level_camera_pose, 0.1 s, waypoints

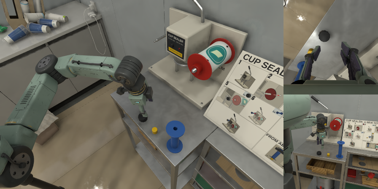R -56 562 416, 11 98 17, 20 -19 96, 62. Base. Camera 1446, -10 75 65, 99 13 0
R486640354511598517520481596062 B500500500

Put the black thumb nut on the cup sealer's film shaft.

R484642354506599510517489598062 B501500500
